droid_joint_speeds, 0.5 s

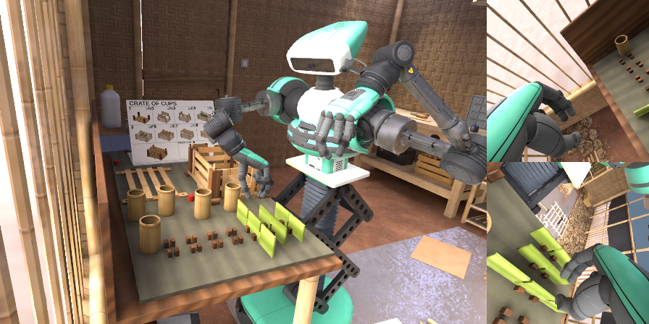R joints 91 -3 -83 61 121 -89 -117, 415 173 138, 5 35 -93, -99 11 -2, 24, tips 15 27 124, 23 66 125, 6 66 125, -10 40 66, -21 39 60. L joints -22 81 70 120 89 -95 21, 385 407 335, 0 0 -100, -100 1 0, 24, tips 15 -27 125, 23 -67 125, 6 -66 125, -10 -40 66, -21 -39 59. Torso joints 240. Base. Camera 870 859 512, -48 -81 -32, -87 49 8

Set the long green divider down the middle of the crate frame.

[-0.04, -0.16, -0.13, -0.26, 0.04, 0.03, -0.22, 0.75, 0.000, 0.000, 0.000, 0.000, 0.000, 0.000, 0.000, 0.000, 0.000, 0.000, 0.000, 0.000, 0.000, 0.000, 0.000, 0.00, -0.01, 0.00, 0.00, 0.00, 0.00, -0.01, 0.75, 0.000, 0.000, 0.000, 0.000, 0.000, 0.000, 0.000, 0.000, 0.000, 0.000, 0.000, 0.000, 0.000, 0.000, 0.000, 0.002, 0.000, 0.000, 0.000]
